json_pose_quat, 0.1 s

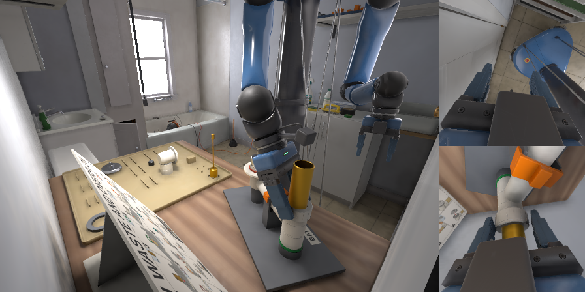R 576 -200 988, 36 36 -86, -71 71 0, 66. L 308 155 971, 12 -3 -99, -64 -77 -5, 70. Base. Camera 925 -356 1268, -92 0 -39, 0 100 -1
{"right": {"position": [0.576, -0.200, 0.988], "rotation": [0.243, -0.368, 0.892, 0.102], "gripper": 0.066}, "left": {"position": [0.308, 0.155, 0.971], "rotation": [0.007, -0.938, 0.341, -0.059], "gripper": 0.070}, "base": [0.000, 0.000, 0.000]}

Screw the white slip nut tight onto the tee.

{"right": {"position": [0.579, -0.202, 0.988], "rotation": [0.218, -0.550, 0.793, 0.148]}, "left": {"position": [0.308, 0.155, 0.970]}}
